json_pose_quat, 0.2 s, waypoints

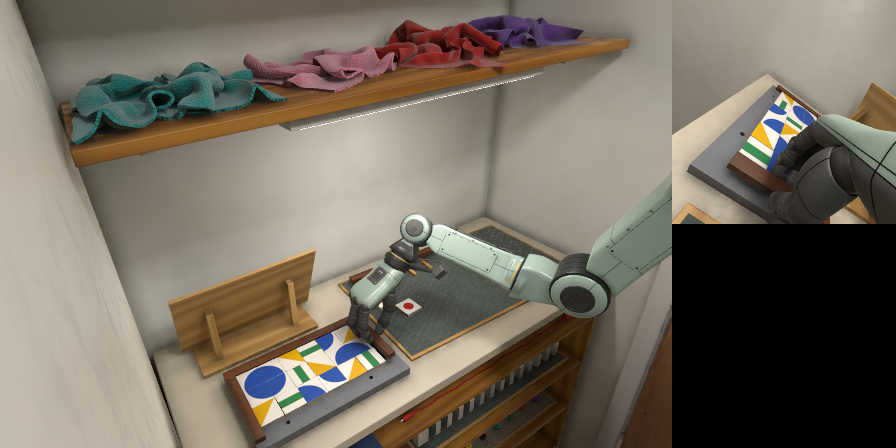R 512 391 54, -2 10 -100, -3 99 10, 16, tips 19 39 148, 31 73 150, 8 75 149, -14 51 68. Camera -152 783 769, 79 -38 -48, -46 -89 -6
{"arm": {"position": [0.512, 0.391, 0.054], "rotation": [0.009, 0.016, -0.999, -0.048], "gripper": 0.016, "thumb": [0.019, 0.039, 0.148], "index": [0.031, 0.073, 0.150], "middle": [0.008, 0.075, 0.149], "ring": [-0.014, 0.051, 0.068]}}

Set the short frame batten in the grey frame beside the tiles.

{"arm": {"gripper": 0.001, "thumb": [0.021, 0.053, 0.144], "index": [0.030, 0.066, 0.148], "middle": [0.007, 0.069, 0.147]}}
